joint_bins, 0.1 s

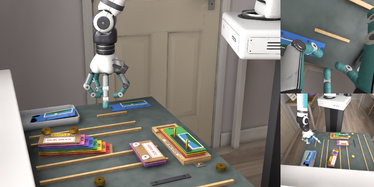R joints -1 44 111 0 26 13, 545 5 807, 0 0 -100, 98 -22 0, 39, tips 0 -29 133, 112 -36 129, 16 22 132, -16 22 132, -113 -36 129. Torso joints 711. Base. Camera 386 1228 1264, 4 -94 -34, -100 -4 0

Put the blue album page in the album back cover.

130 126 132 128 126 144 62 128 128 128 128 128 128 128 128 128 128 128 128 128 128 128 128 128 128 128
